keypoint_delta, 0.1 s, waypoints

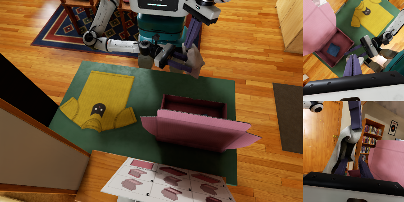R 155 637 535, 84 -5 -54, -54 0 -84, 40. L 127 527 562, -21 97 -15, -61 -1 79, 2. Base. Camera 903, -4 87 49, 100 5 0

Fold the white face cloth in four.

R501500498503499504498499496 L501500500503501497497501504 B500500500
